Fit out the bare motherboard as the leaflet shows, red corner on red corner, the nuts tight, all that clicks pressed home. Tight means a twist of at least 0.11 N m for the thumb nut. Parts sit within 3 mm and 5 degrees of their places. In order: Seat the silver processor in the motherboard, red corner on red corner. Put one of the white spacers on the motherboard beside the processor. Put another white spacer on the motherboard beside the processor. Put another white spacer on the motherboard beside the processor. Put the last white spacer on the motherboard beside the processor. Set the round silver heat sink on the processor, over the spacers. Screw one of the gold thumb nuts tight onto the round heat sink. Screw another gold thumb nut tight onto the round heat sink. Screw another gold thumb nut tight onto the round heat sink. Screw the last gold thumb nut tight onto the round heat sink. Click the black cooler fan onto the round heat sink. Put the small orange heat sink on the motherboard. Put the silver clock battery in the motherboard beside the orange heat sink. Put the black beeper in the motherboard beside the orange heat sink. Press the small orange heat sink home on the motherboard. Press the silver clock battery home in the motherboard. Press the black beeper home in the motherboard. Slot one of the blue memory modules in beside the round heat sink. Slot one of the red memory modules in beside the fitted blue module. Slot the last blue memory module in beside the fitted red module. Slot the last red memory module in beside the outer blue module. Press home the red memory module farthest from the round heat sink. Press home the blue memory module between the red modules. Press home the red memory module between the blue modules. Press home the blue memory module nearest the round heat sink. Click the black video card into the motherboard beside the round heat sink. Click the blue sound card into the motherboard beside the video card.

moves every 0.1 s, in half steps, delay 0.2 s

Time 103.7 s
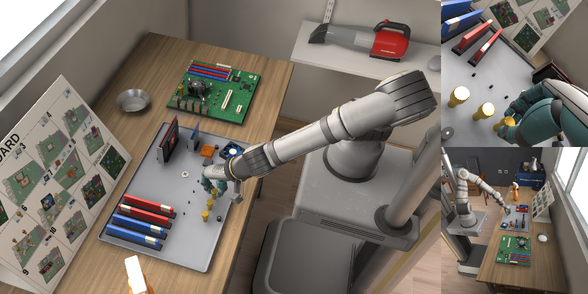C549 R503722404500600500415500553012t513525604i518549605m504549605e587626391

R496424523
R489408554
R481404598
R474420638t500508498m500496498e494456604
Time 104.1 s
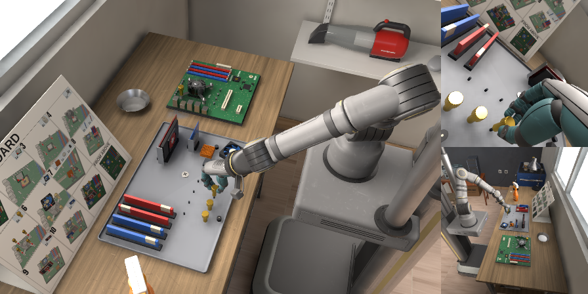C549 R503716405500600500415500553011t513525604i518549605m503549605e590623394

R470444668t500509498i500495499m500495498e478464608
R468468679t500510497i500494498
R468484674
R471492666i499495498e456494562
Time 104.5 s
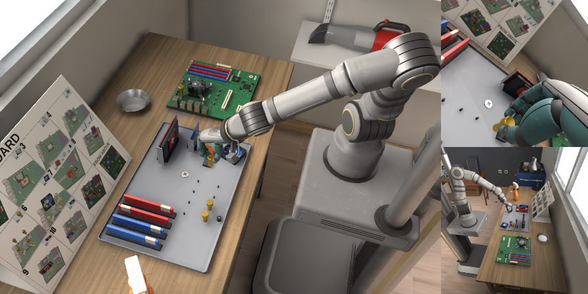C549 R499703421500600500415500553011t513525604i518549605m503549605e590616409

R471494658e450502540
R472496656t500507498i499497499m501496498e442508524
R470498659i500497499e433514527
R472500665e425518539
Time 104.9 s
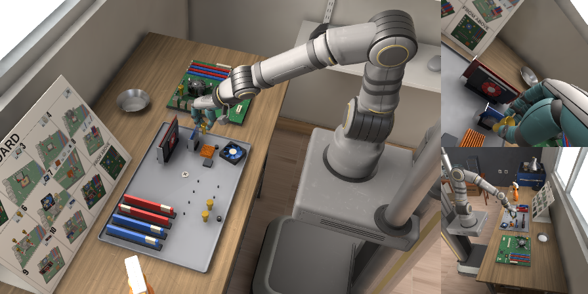C549 R494701447500600499415501553011t513526604i518549605m503549605e584615420

R470502671m500496498
R469502677t500508498i500496499
R469506682t500510498m500495498
R470510680t500510497i499495498
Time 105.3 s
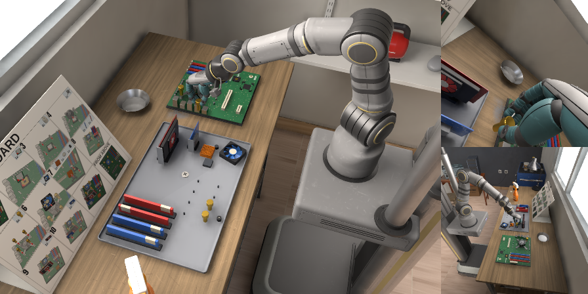C549 R490701470500600500415500553011t513525604i518549605m504549605e573617425

R472518672
R474530657
R478542634
R485550600
